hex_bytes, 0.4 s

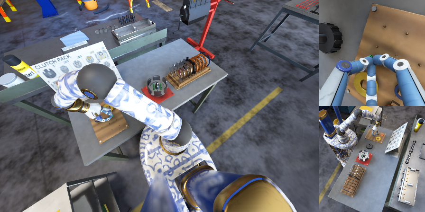R -317 630 267, 45 89 10, -82 45 -35, 2, tips 0 -6 145, 9 4 145, -10 4 146. Base. Camera 689, 0 88 47, 100 0 0

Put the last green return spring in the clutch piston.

8627A07855A889D6EAFFF800800800800800800800800800800800800
